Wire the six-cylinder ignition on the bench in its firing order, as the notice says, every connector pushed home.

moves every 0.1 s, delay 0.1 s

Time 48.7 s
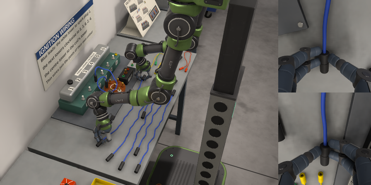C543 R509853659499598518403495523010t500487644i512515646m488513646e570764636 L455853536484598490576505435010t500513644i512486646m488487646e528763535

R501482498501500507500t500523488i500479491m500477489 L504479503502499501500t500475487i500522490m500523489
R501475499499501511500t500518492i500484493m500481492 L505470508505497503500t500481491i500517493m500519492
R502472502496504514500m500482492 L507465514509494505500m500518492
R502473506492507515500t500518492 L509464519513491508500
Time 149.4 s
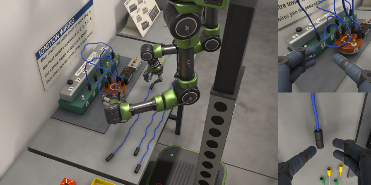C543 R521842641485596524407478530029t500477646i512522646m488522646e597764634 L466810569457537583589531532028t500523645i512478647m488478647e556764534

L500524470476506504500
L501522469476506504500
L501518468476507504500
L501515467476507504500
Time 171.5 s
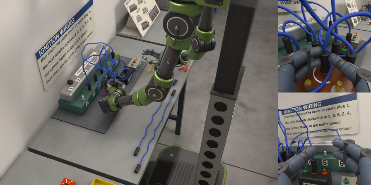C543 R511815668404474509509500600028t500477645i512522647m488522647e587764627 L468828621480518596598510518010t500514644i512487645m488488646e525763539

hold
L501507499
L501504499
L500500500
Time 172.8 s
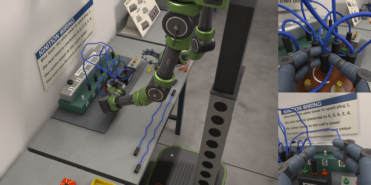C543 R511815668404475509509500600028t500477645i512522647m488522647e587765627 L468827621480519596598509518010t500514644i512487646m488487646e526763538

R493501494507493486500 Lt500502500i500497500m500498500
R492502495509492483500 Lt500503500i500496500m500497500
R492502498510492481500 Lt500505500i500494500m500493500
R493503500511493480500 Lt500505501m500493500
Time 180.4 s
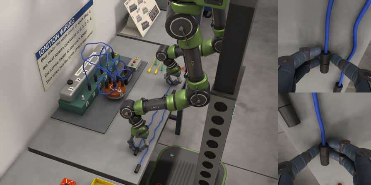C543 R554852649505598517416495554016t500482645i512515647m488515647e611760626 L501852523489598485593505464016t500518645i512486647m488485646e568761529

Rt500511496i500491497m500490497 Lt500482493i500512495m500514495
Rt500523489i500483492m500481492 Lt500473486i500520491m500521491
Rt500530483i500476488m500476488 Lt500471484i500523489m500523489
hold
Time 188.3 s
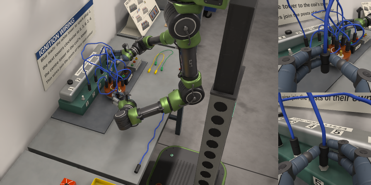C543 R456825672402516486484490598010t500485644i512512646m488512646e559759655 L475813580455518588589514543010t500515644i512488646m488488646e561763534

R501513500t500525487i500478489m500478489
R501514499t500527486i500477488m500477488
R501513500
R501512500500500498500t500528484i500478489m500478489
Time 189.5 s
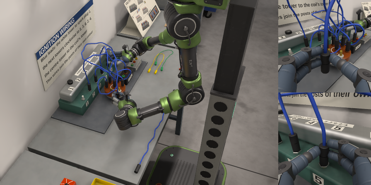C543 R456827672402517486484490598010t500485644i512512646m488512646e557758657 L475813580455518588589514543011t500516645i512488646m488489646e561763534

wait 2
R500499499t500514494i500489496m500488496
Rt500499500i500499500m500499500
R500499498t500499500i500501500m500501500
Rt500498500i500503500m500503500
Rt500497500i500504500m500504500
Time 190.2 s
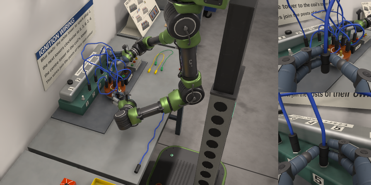C543 R456827672402517486484490598013t500483644i512514646m488513646e557758656 L475813580455518588589514543011t500516645i512488646m488489646e561763534

Rt500495500i500507500m500508500
Rt500494501i500507500
R502499499t500497501
R504494500
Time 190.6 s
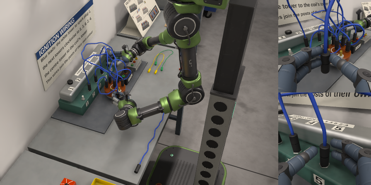C543 R456827672402517486484490598024t500478644i512520646m488520646e557758656 L475813580455518588589514543011t500516645i512488646m488489646e561763534

R506489500
R508484500
R511481500
R516479501
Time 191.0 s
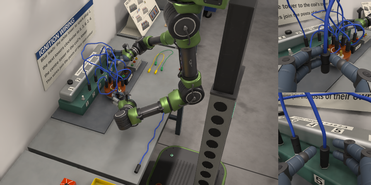C543 R457825672403517486484490598028t500477645i512522646m488522646e561760654 L475813580455518588589514543011t500516645i512488646m488489646e561763534

R523480502
R533483504
R541487506 L501500501
R547489507 L500500507501499499500
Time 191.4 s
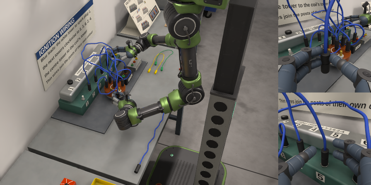C543 R463819672403517486484490598028t500477645i512522646m488522646e570763648 L475813580455518588589514543011t500516645i512488646m488489646e561763534

R549490507500500501500 L498501515
R552492507499502504500 L496503527501497497500
R555494507498504507500 L493505538502496496500
R558497507496508511500 L490506542t500481492i500518492m500519491
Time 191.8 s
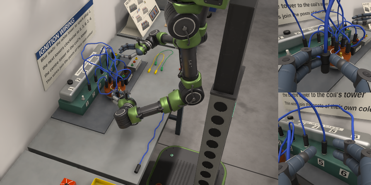C543 R479815675402516486484490598028t500477645i512522646m488522646e579764641 L474814584454518587589513544011t500516645i512488646m488489646e561763533

R559499507495511514500 L487506542501498497500t500478490i500520490m500521489
R558500507495514515500 L485505539t500475488i500522489m500523488
R555501507495515516500 L483505537t500474487i500523488m500524487
R550501506496515515500 L482504535
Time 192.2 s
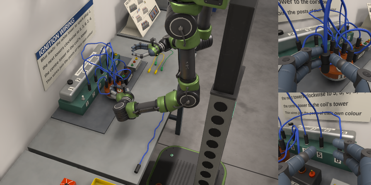C543 R497815678400503496496493600028t500477645i512522646m488522646e585765633 L470816598452518586588509547010t500515645i512488646m488489645e557764529

R544501505496515514500 L483504532
R534500504497513511500 L488506524
R525500502498510508500 L493507515t500476488i500521489m500522488
R515499501 L497505507t500482492i500516492m500518491
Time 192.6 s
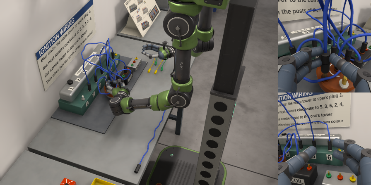C543 R512815680401488512513499599028t500477645i512522646m488522646e586765628 L465818609452519586588509547010t500515645i512488646m488489645e548765530

Lt500483493m500517492
R504499500
hold
hold
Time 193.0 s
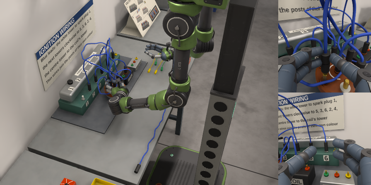C543 R516815681403484517517500598028t500477645i512522646m488522646e586764627 L464819610452519586588509547010t500516645i512488646m488489645e546765531

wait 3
L501499499
L501499498
hold
hold
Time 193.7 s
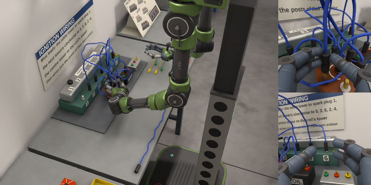C543 R516815681403484517518500598028t500477645i512522646m488522646e586764627 L464819610452519586588509547010t500516645i512488646m488489645e546765531

hold
L495501496501502500500
L489504493501504500500
L486508492501505500500
L487513492500505499500
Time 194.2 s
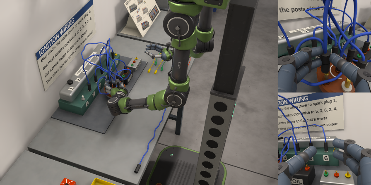C543 R516815681403484517518500598028t500477645i512522646m488522646e586764627 L463819609454518587589509545010t500516645i512488646m488489645e544765531

L491516495500504499500
L496518496500503500500
L502515497500502500500
L507512495
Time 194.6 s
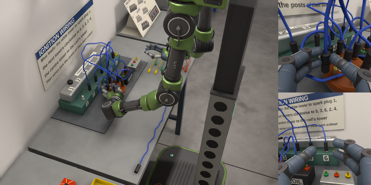C543 R516815681403484517518500598028t500477645i512522646m488522646e586764627 L459824608458518589591508541010t500516645i512488646m488489645e536764533

L510507494
L512504493
L511502493
L509502494
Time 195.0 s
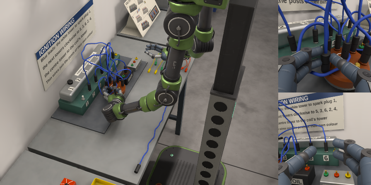C543 R516815681403484517518500598028t500477645i512522646m488522646e586764627 L461827606459518589591508540010t500516645i512488646m488489645e536764533

L504502497
L498501501t500479490i500517492m500519490
L494501504t500476488i500519491m500521489
L492500505t500473486i500522489m500523487
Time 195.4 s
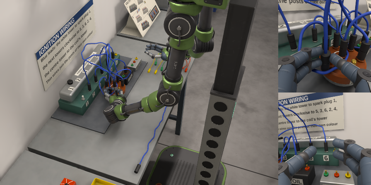C543 R516815681403484517518500598028t500477645i512522646m488522646e586764627 L463828605459518589591508540010t500516645i512488645m488489645e537765533

L493496505m500523488
L494491504500499500500
L496484503500498500500
L499480502500497500500t500479491i500518492m500519491
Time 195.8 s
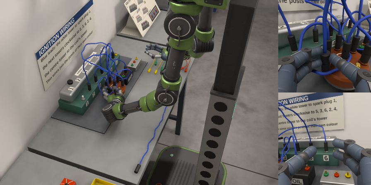C543 R516815681403484517518500598028t500477645i512522646m488522646e586765627 L460827606459518589591508540010t500515645i512488645m488489645e535764534

L504480503500496501500t500482493i500515493m500516492
L509482506500496501500
L513487508500496501500t500482492
L513491509500496500500
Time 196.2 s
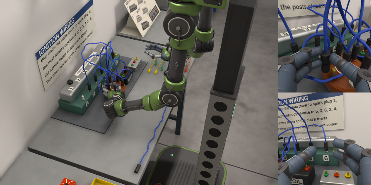C543 R516815681403484517517500598028t500477645i512522646m488522646e586764627 L461821608456518588590508544010t500516645i512488646m488489645e541765532

L510495506500497500500
L506497504
L503499501
hold
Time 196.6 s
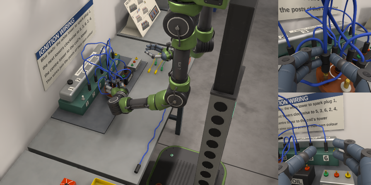C543 R516815681403484517518500598028t500477645i512522646m488522646e586764627 L464819610452518586588508547010t500516645i512488646m488489645e546765531

hold
L501503499499500500500
L501507499498500500500
L501508499
L501508499498500500500
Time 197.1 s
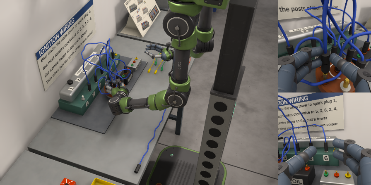C543 R516815681403484517518500598028t500477645i512522646m488522646e586764627 L464820610452519586588509547010t500516645i512488646m488489645e546765531

L501507499
L501506499
L501506500
L501506500
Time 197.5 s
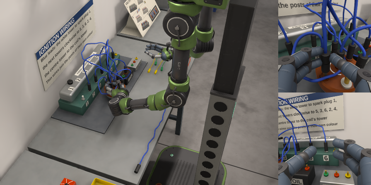C543 R516815681403484517518500598028t500477645i512522646m488522646e586764627 L464822610452521585588509547010t500516645i512488646m488489645e545765531

L501507500
L501507499
Lt500480491i500516493m500517492
Lt500477489i500519491m500519490
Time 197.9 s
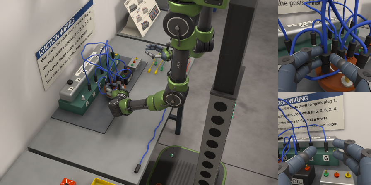C543 R516815681403484517518500598028t500477645i512522646m488522646e586764627 L464824610452520585588509547010t500516645i512488646m488489645e544765531

L501502500t500474487i500521490m500522489
Lt500473486i500522489m500523488
hold
hold
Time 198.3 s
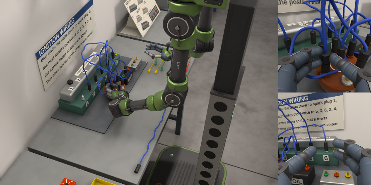C543 R516815681403484517518500598028t500477645i512522646m488522646e586764627 L464825610452520585588509547010t500515645i512488646m488489645e544765531

Lt500486494i500511495m500512495
Lt500501500i500501500m500501500
Lt500501500i500499500m500499500
Lt500502500i500498500m500498500
Lt500503500i500497500m500497500
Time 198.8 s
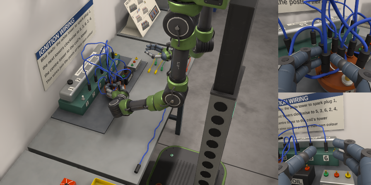C543 R516815681403484517518500598028t500477645i512522646m488522646e586764627 L464825610452520585588510547014t500518645i512486646m488488646e544765531

hold
Li500498500m500498500
Lt500499500
hold
R501500499 Lt500499500i500498500m500498500
L502499496t500501500m500497500
L505498491i500497500m500496500
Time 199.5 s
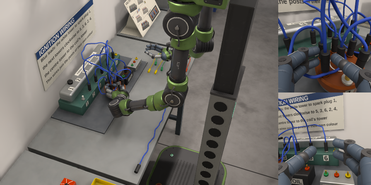C543 R516815681403484517518500598028t500477645i512522646m488522646e586764627 L464826610452521585588509547019t500519645i512483646m488484646e543765531

L508498485501499499500m500497501
L510498481501498498500
L508500480502496494500t500501501
L503502484504494489500
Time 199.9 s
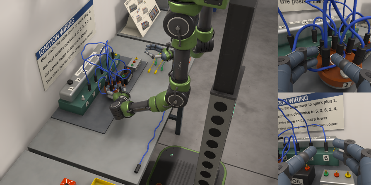C543 R516815681403484517518500598028t500477645i512522646m488522646e586764627 L466825606452521585587508548023t500520645i512480646m488480646e547765531

L499504488506492485500
L496506491507492482500
L495506492508491481500
L494506492508491480500
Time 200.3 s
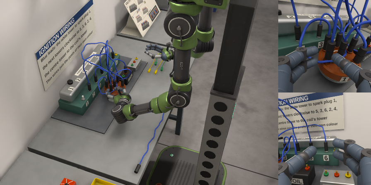C543 R516815681403484517518500598028t500477645i512522646m488522646e586764627 L466827602448524582583490555024t500521646i512480646m488480647e548765530

L495506492508491480500
L494505493509492480500
L495505494509492480500
L494504495509493480500
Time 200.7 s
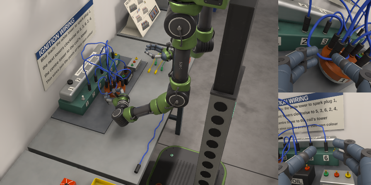C543 R516815681403484517518500598028t500477645i512522646m488522646e586764627 L464829599447528580573467560024t500521646i512480646m488480647e547765531

L495504496510493480500
L495504497510494480500
L496504497510494480500
L496503498510494480500
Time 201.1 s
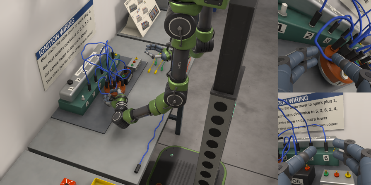C543 R516815681403484517518500598028t500477645i512522646m488522646e586764627 L462830598448532579558446561024t500521646i512480646m488480647e544765531

L497503499511495480500
L497503500511495480500
L497503501511496480500
L497502501511496481500
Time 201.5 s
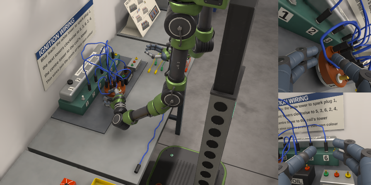C543 R516815681403484517518500598028t500477645i512522646m488522646e586764627 L460832598451534580540428556024t500521646i512480646m488480647e541765532

L497501501510497484500
L499501501507498487500
L500501501505499492500
hold
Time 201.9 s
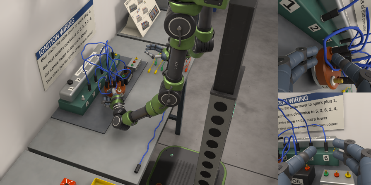C543 R516815681403484517518500598028t500477645i512522646m488522646e586764627 L459832599454535582525416549024t500521646i512480646m488480647e538765533

hold
hold
hold
L498501504500500499500t500497499m500501500
L495503509t500492497i500504499m500505498
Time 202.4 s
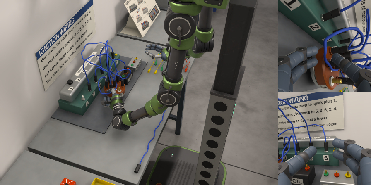C543 R516815681403484517518500598028t500477645i512522646m488522646e586764627 L459833599455534582523415548024t500521646i512480646m488480647e537765533

L493504513t500497499i500501500m500501499
L494505514t500493498i500505499m500505499
L495503511t500502501i500501501m500500501
Lt500498500i500502500m500501500
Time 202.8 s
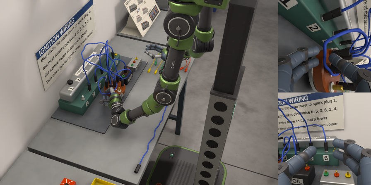C543 R516815681403484517518500598028t500477645i512522646m488522646e586764627 L457834603455534582522415548014t500515644i512483646m488484645e533764534

Lt500504502i500499501m500499501
hold
hold
Lt500501500
